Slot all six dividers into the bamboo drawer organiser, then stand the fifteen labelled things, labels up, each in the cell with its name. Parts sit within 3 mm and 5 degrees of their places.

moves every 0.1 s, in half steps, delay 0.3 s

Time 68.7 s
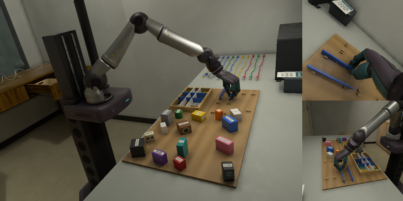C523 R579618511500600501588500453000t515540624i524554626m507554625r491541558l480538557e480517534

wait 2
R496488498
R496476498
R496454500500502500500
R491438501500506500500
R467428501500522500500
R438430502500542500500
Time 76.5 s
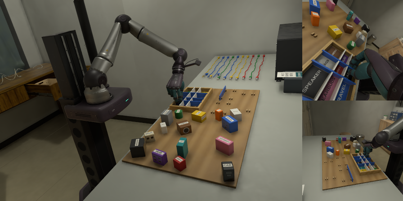C523 R516616512501600493454494411002t515538625i524555626m507555626r491541558l480538557e457518570

R511462500500490500500t500498500i500504499l499501502
R525454502502476501500r500498503l500501501
R547456503502458501500i500499500r500500502l500501501
R566464502502440501500r500500502
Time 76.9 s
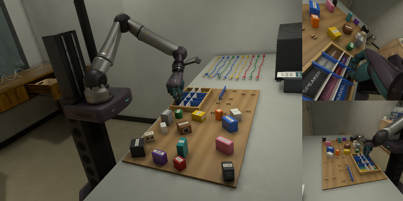C523 R516612512501600493455494411013t515533624i523562625m506561625r491540561l479538558e456516569

R585476504502426501500
R597484507504416502500r499500502
R603490507504410502500
R606492506504408502500
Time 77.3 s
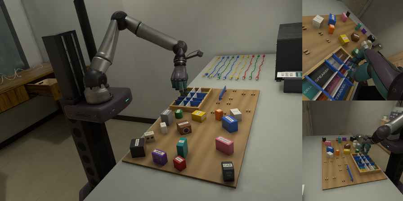C523 R526606513502600495484495401013t515533624i523561625m506561626r491539564l479539559e454512566

R608492507502408501500r500501501
R606494506502408501500r500501501
R600496506502412501500
R592500505502420501500
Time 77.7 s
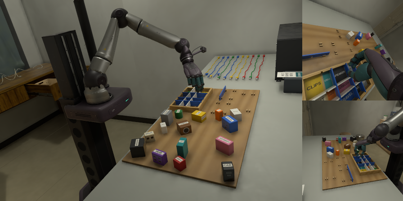C523 R544605514501600498535498406013t515533624i523561625m506561626r490540565l479539559e457509559

R579504504502432501500
R564510504502444501500
R547514503502458501500
R534514502501468498500
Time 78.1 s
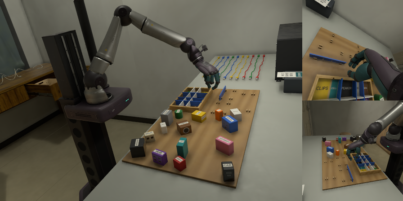C523 R560605516500600499574499433013t515533624i523561625m506561626r490540566l479539559e464507547

R522514501501480498500
R511512500
hold
hold
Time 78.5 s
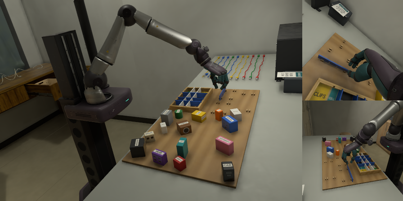C523 R568608516500600500587500450013t515533624i523561625m506561626r490540566l479539559e468507539

hold
R498514499500498500500t500498500i500502500m500502500
R498528499
R496536498t500498500
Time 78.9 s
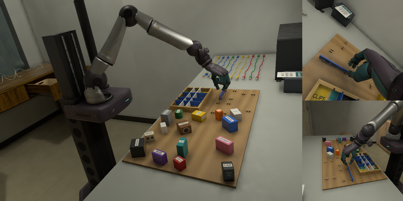C523 R568609516500600500587500452013t515533624i523561625m506561626r490540566l479539559e469508538

R496534500
R496526500
R497522501
R498516499
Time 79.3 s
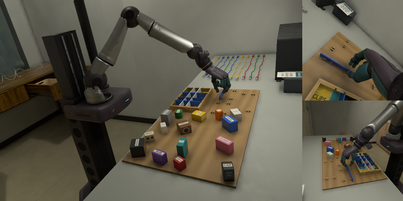C523 R568614516500600500588500452017t515531624i523563625m506563626r490540566l479539559e471510539

R498512499
hold
hold
hold
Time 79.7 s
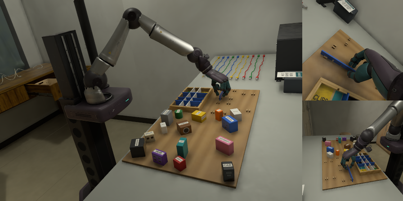C523 R568617516500600500588500452017t515531624i523563625m506563626r490540566l479539559e473512540

Rt500505500i500495500m500494500
hold
Rt500505500i500495500m500494500
Rt500505500i500495500m500494500
Rt500504500i500495500m500494500
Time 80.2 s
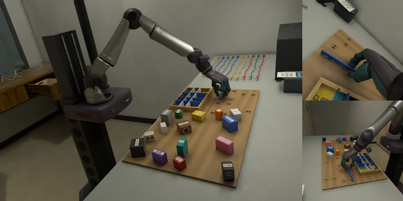C523 R568618516500600500588500452008t515535624i523558626m506557626r490540566l479539559e473512540

Rt500505500i500494500
Rt501504498i500498499m500497498
R498498499502500501500t501511495i499496497m499495496r500500498l500500498
Rt502517493i498494496m499492495r500500497
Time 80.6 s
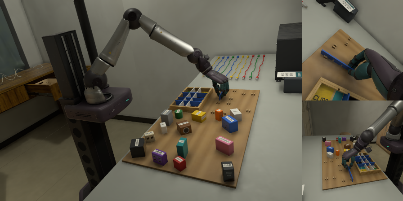C523 R568618516500600500588500452001t515537625i524554626m507553627r490540566l479539559e473512540

R498498499r500500497l501500497
Rr500500497
Rr500500497l501501498
Rr500500497l501501498
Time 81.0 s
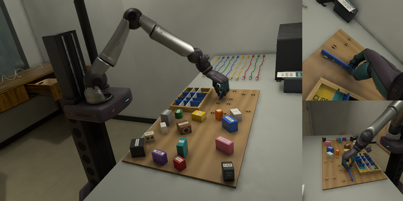C523 R568618516500600500588501452000t515539624i523554625m507553625r490540563l479539557e473512539

Rr500500497l500500498
Rl500500498
Rr500501497l500500498
hold
Rl501500503
Rl501500503
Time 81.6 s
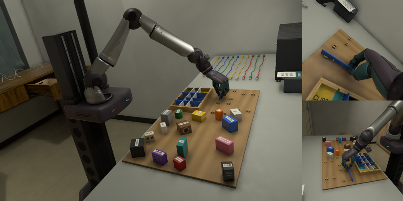C523 R568618516500600501588501452000t515539624i523554625m507553625r490540559l479540553e473512539

hold
Rl501499502
hold
hold
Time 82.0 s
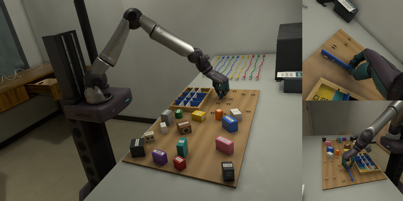C523 R568618516500600501588501452000t515539624i523554625m507553625r490541557l479540555e473512539

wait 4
R498488499
R498476499
R498456499
R496440500500496500500
R489434506500476500500
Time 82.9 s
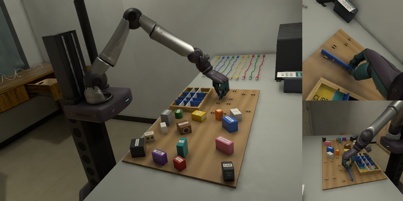C523 R568616516500600500588501452000t515539624i523554625m507553625r490541557l479539556e473511539

R479436513500456500500
R470444520500436500500
R466452524501424498500
R465466526501418498500
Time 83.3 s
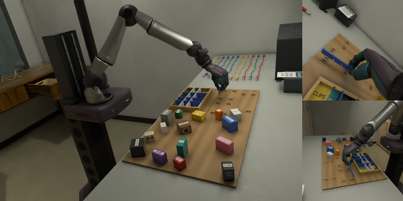C523 R567607517499600500593501462000t515539624i523554625m507553625r490541557l479539556e468505533

R464476528503416499500
R464484528503416499500
R464486528503416499500
R465490526503414499500
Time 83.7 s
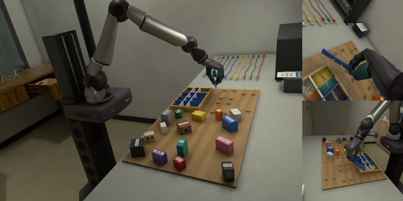C523 R561601522499600500600501506000t515539624i523554625m507553625r490541557l479539556e461499511

R465494526503416499500
R467498525503420499500
R470504524503428499500
R474508519502438501500
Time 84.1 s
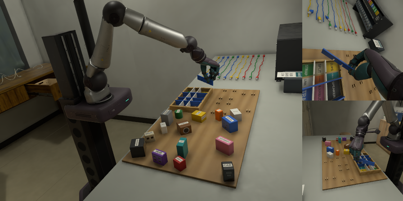C523 R556600526499600499585501552000t515539624i523554625m507553625r490541557l479539556e460504489

R478512515502450501500
R482514512502462501500
R485514509502472501500
R489514506502482501500
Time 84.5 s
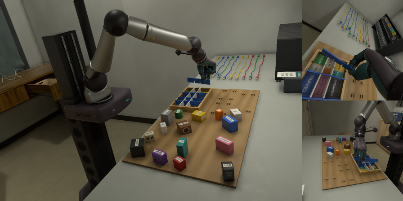C523 R551601530500600500560501580000t515539624i523554625m507553625r490541557l479539556e463512477

R492512503500490500500
R496508500
R497502501500498500500
R498500499
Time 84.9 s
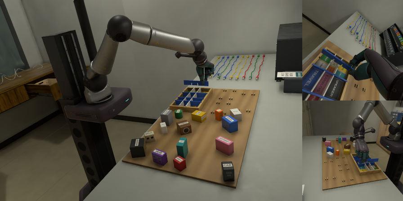C523 R550603531499600500549500587000t515539624i523554625m507553625r490541557l479539556e465516474

hold
hold
R496500498502498496500
R496502498501496494500
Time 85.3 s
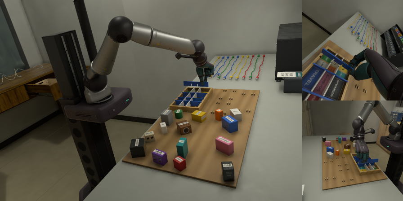C523 R550604531499600500548500588000t515539624i523554625m507553625r490541557l479539556e466516474

R496508500501496492500
R497512501501496492500
R497518501503496493500
R496518498502496494500
R496516498
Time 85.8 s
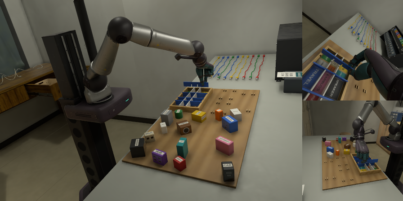C523 R550605531503600501546498589000t515539624i523554625m507553625r490541557l479539556e465517472

R496510498
R497506501
R498504499
hold
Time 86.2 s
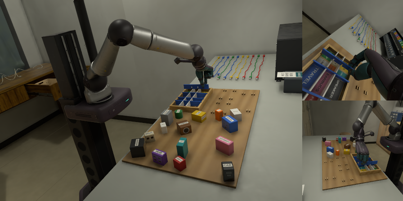C523 R550608531505600502544496590000t515539624i523554625m507553625r490541557l479539556e466519471

hold
hold
hold
hold
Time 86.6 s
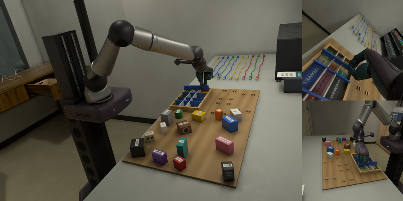C523 R550609531505600502544496590000t515539624i523554625m507553625r490541557l479539556e466519470

hold
R497500501
R497502501
R497504501499500497500
R498506499
R496506498
R496506498
R496504500
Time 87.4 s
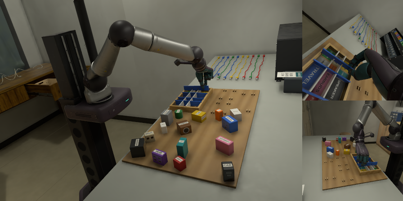C523 R550610531506600502544496590000t515539624i523554625m507553625r490541557l479539556e466519470

R497504501
R498504499502500501500
R498504499503500503500
R499506497502500505500
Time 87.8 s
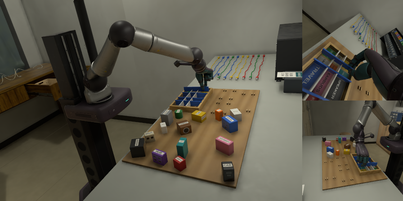C523 R549611531506600502544496590000t515539624i523554625m507553625r490541557l479539556e466520470

R501506498502500505500
hold
hold
hold
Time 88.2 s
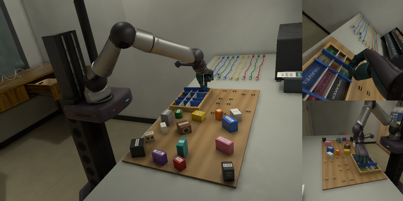C523 R550612531504600503544496590000t515539624i523554625m507553625r490541557l479539556e467521470

hold
R498500499
R498504499
R498508499
R498510499502500501500
R498512499
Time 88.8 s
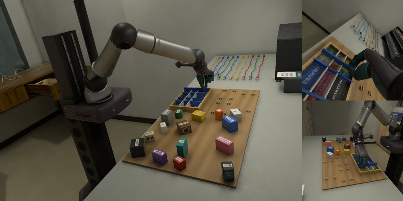C523 R550613531503600503544496590000t515539624i523554625m507553625r490541557l479539556e468522470

R498512499
R498512499
R498510499
hold
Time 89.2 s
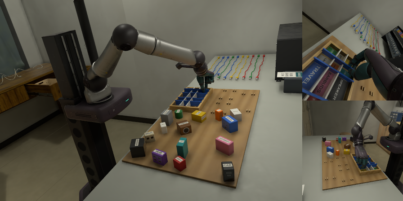C523 R550615531503600504544495589000t515539624i523554625m507553625r490541557l479539556e469523469

hold
hold
Rt501511496i499495498m499494497l500499501
R498494499t500504499i500498499m500498499
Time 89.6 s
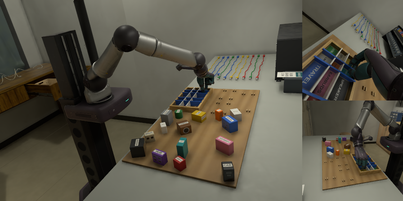C523 R550616531503600504544495589000t515539624i523554625m507553625r490541557l479539556e469524469

R498484499t500499500i500501500m500501500l500501500
R497472497t500497500i500503500m500503500l500501499
R495456487500502500500t500495500i500505500m500505500
R493446471500506500500t500482500i500516500m500518499r500500503l500500501
R491446435500516500500t500482501i500518501m500519500r500499504
R486456400500524500500t500487500r499501505l501500502
